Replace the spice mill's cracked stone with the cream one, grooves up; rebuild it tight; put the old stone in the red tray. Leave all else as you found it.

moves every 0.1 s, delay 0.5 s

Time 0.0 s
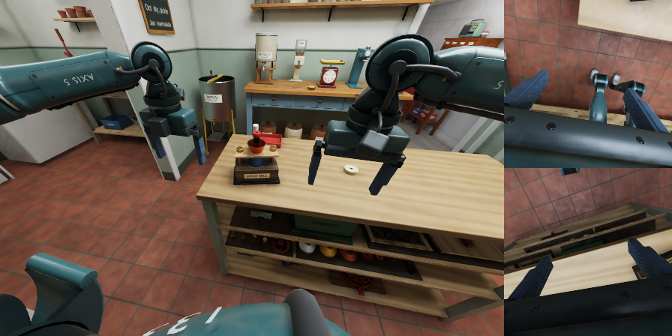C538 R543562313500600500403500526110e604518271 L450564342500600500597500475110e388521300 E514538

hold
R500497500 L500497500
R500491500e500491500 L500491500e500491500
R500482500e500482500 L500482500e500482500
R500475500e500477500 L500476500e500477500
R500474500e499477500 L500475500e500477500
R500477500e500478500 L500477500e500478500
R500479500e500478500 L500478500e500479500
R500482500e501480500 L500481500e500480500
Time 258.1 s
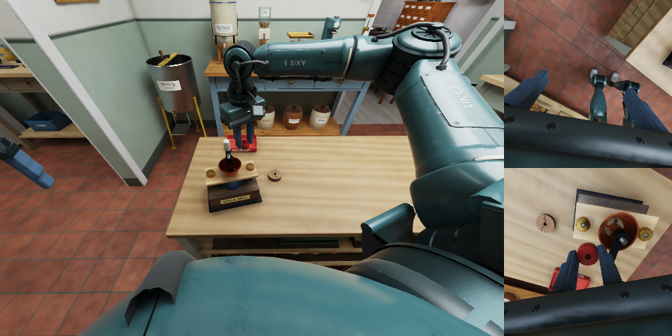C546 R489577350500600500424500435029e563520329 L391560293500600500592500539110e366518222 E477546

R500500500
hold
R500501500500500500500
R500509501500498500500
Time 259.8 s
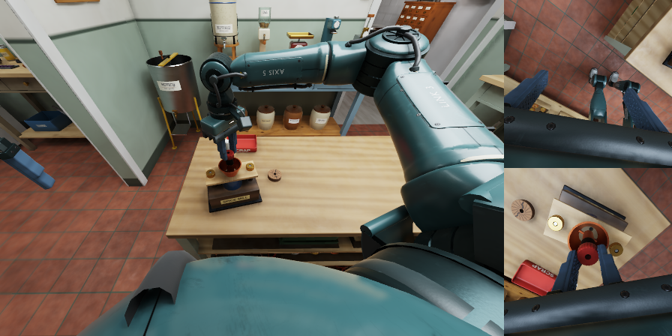C546 R480583343500600500430500429029e554521331 L391560293500600500592500539110e366518222 E477546

R500502500500557500500
R500502500500556500500e498493498
R500502500500557500500
R500502500500557501500e498491497
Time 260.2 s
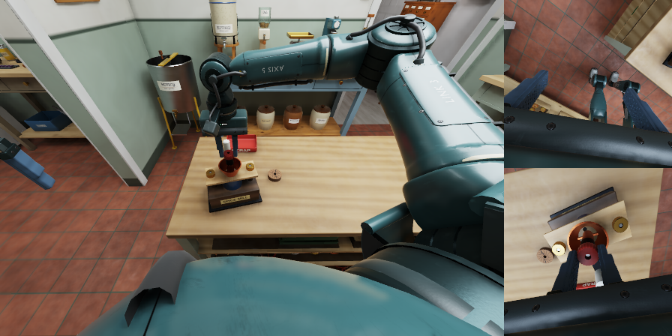C546 R480583343500600500400500504029e553518331 L391560293500600500592500539110e367518222 E477546

R500502500500557501500
R500502500500557500500
R500502500500556500500e497491497
R500502500500557500500
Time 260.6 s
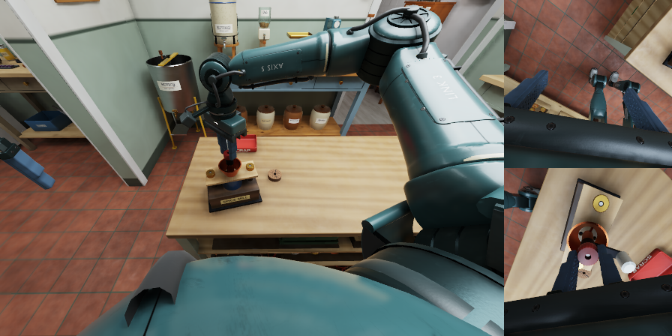C546 R480583343500600500436500577029e552516330 L390560293500600500592500539110e366518222 E477546

R500502500499557500500
R500502500499556500500e496490496
R500502500500557500500
R500502500500557500500
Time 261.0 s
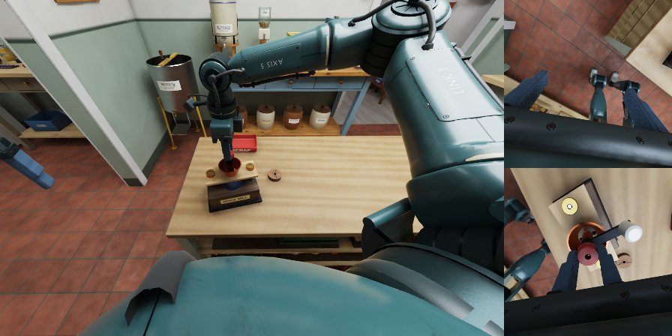C546 R480583343500600500513500599029e552512329 L391560293500600500592500539110e366518222 E477546

R500502500500557500500
R500502500500557500500e494488494
R500502500500558501500e496492496
R500502500500558501500
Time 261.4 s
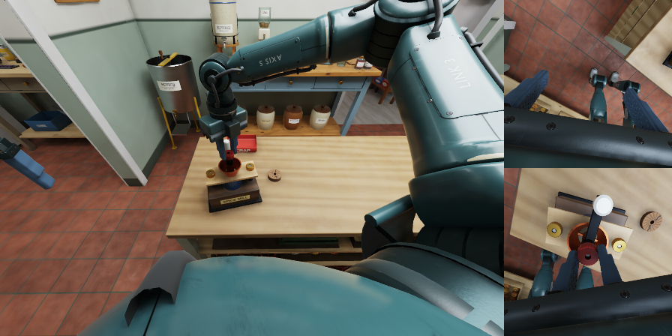C546 R480583343500600500582500557029e550508327 L391560293500600500592500539110e366518222 E477546

R500502500500557501500e500500500
R500502500500557500500e501502501
R500502500500557500500
R500502500500553501500
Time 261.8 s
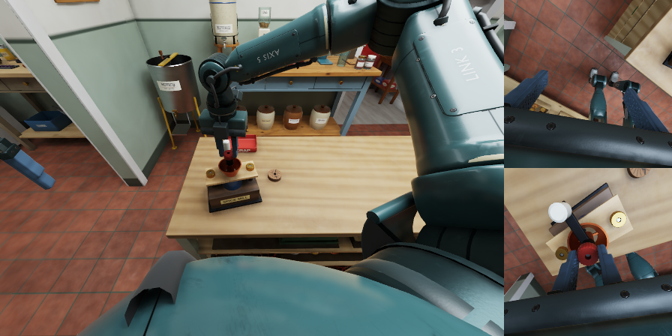C546 R480583343500600500597500478029e548503325 L391560293500600500592500539110e366518222 E477546

R500502500500533501500
R500502500500513500500
hold
hold
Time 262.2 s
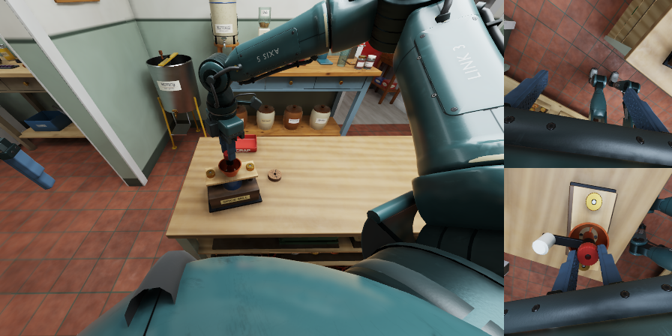C546 R480583343500600500557500418029e548502324 L391560293500600500592500539110e366518222 E477546

R500502500500477500510
R500502500500454500500
R500501500500445500500
R500499500500444500500
